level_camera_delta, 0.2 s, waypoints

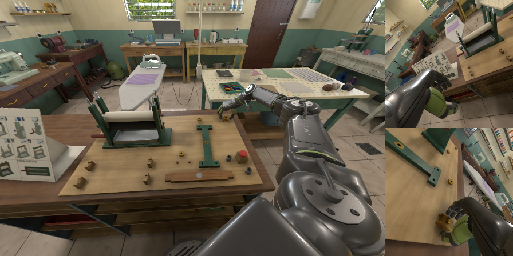R 214 497 652, 3 99 16, -98 0 22, 44, tips 15 18 124, 21 76 126, 4 76 126, -13 77 122, -28 79 109. L -456 185 16, 0 100 0, 31 0 -95, 44, tips 15 -18 124, 21 -76 126, 4 -77 125, -13 -77 122, -28 -79 109. Base. Head -33 42. Camera 528, 0 67 74, 100 0 0

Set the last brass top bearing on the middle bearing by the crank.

R500499500501500499481t500507500i500492500m500493500r500492500l500493500 L500500499500500500500t500500500r500500500l500500500 B500500500
